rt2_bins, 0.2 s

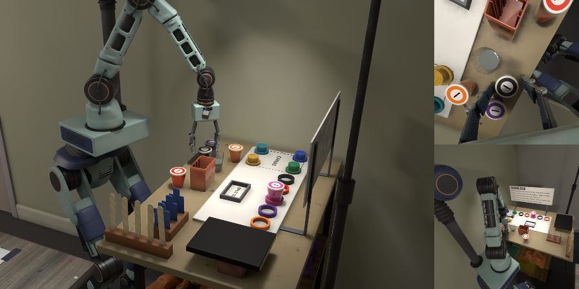R 317 240 68, 0 0 -100, -55 -84 0, 78. Base. Camera 1317 -922 775, -57 71 -41, 77 64 2

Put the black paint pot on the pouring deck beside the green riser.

0 128 128 128 128 128 128 168 128 128 128
